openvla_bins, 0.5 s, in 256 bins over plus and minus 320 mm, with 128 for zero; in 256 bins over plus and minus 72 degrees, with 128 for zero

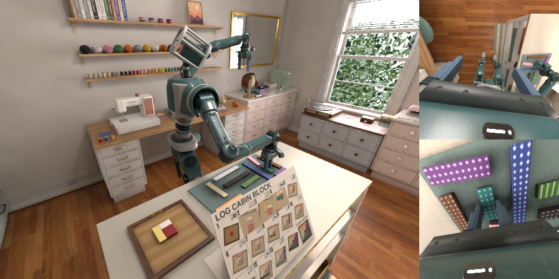R 351 170 1165, 0 89 45, -77 29 -57, 29. L 254 -532 1436, 0 89 45, 41 41 -82, 110. Base. Camera 1555, 0 -89 -45

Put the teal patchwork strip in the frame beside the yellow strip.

127 122 124 128 127 128 53 128 128 128 128 128 128 255 128 128 128
